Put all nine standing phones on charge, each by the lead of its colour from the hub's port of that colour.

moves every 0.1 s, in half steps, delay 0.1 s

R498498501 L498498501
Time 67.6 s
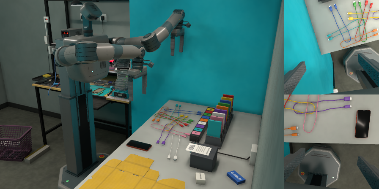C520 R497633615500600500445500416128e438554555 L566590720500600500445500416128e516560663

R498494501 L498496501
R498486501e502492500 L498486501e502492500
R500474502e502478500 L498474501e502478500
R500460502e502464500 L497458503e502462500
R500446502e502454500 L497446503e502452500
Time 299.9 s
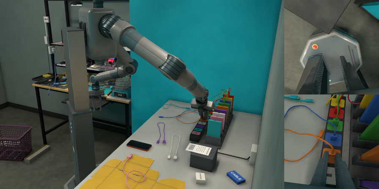C520 R603677634525582551590500456016e538572550 L411715749506597477597500526040e481618739

R494522499
R494516499
hold
hold
R494502501
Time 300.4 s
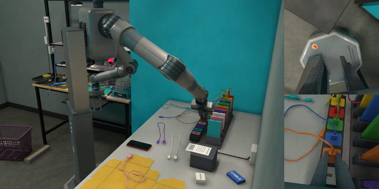C520 R603678634525582551590500456016e538573550 L411715749506597477597500526040e481618739

R494494501
R494492501
hold
hold
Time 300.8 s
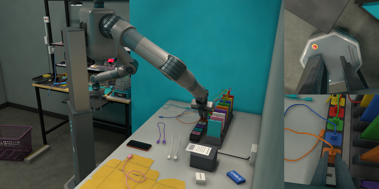C520 R603678634525583550590500456016e538572550 L412715749506597477597500526040e481618739

hold
R496496501500500500500
hold
hold
hold
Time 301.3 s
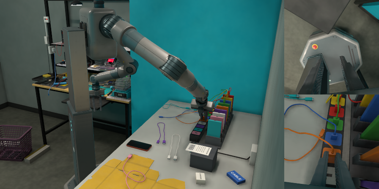C520 R603678634525583550590500456016e539572550 L411715749506597477597500526040e481618739

R496496501500500500510
hold
hold
hold
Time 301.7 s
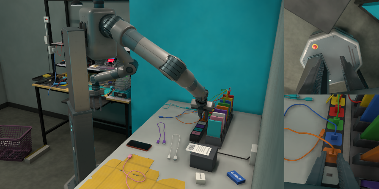C520 R602678634525583550590500456026e538572550 L411715749506597477597500526040e481618739

R495488497
R489468485
R481440467498500501500
R473410448495504503500
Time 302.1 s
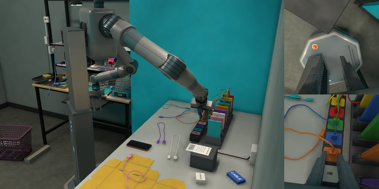C520 R602676633525583550590500456026e538571549 L411715749506597477597500526040e481618739

R474404444488510507500
R486430457475526517500
R498464483463542524500
R494492523460558530500e547538561
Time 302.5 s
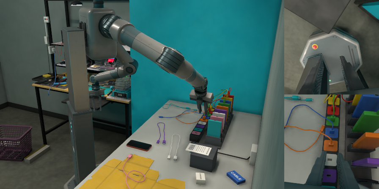C520 R598662624523589540585501448026e534561541 L411715749506597478597500526040e481618739

R480504559462570532500
R451508585467578533500
R433508593471580534500
R428526577478568534500
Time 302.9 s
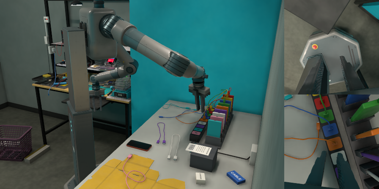C520 R594663633515598513558501418026e543568552 L412715749506597477597500526040e481618739

R437548555482552531500
R458564529489532522500
R476564513
R491542504
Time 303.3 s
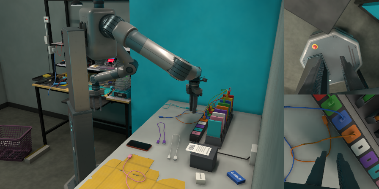C520 R585671642501600500532500405026e549578568 L411715749506597477597500526040e481618739

hold
R498504501500500500500
hold
hold
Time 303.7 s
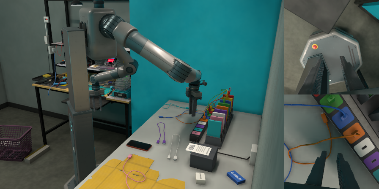C520 R585675642500600500531500405026e549581570 L411715749506597477597500526040e481618739

R498498501
hold
R498500501
R498518501
R497538503
R495560503
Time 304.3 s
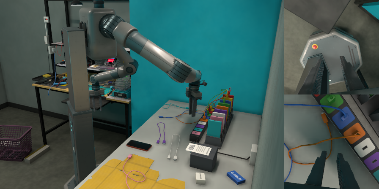C520 R585676642500600500531500405026e549581570 L411715749506597477597500526040e481618739

R495568503e496530526
R496564501
R498550501
R498530500
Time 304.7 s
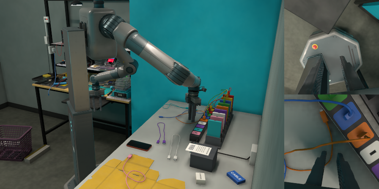C520 R584687643500600500531500405026e548586574 L411715749506597477597500526040e481618739

hold
hold
R498500501
hold
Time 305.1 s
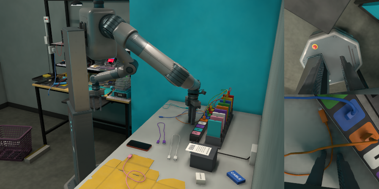C520 R584691643500600500531500405026e547588575 L411715749506597477597500526040e481618739

hold
R498500501500500500497
hold
R498500501500500500497
hold
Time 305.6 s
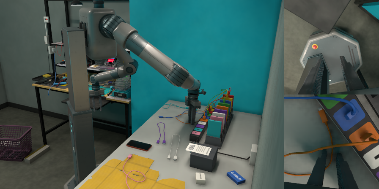C520 R584691643500600500531500405020e547588575 L411715749506597477597500526040e481618739

R498500501500500500497
hold
R498500501500500500497
hold
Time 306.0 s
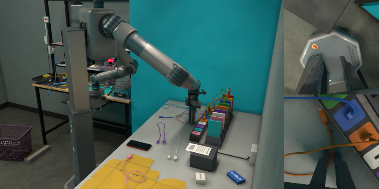C520 R584691643500600500531500405014e547588575 L411715749506597477597500526040e481618739

R498500501500500500497
hold
R498500501500500500497
hold
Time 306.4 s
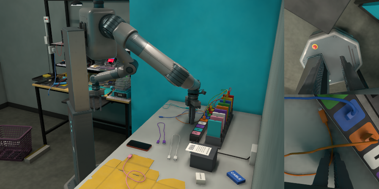C520 R584691643500600500531500405006e547588575 L411715749506597477597500526040e481618739

R498500501500500500497
hold
hold
hold
hold
R498500500500500500509
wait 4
R488484497
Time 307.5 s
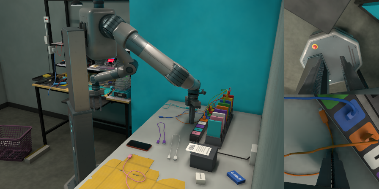C520 R584691643500600500531500405003e547588575 L411715749506597477597500526040e481618739

R477470494
R457470492
R437480487
R424494484
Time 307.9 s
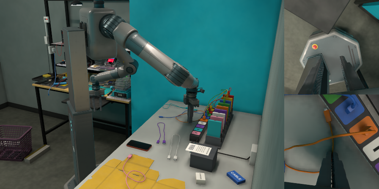C520 R580688642500600500531500405003e547586572 L411715749506597477597500526040e481618739

R420500483
R417504486
R416504488e481502475
R416504490
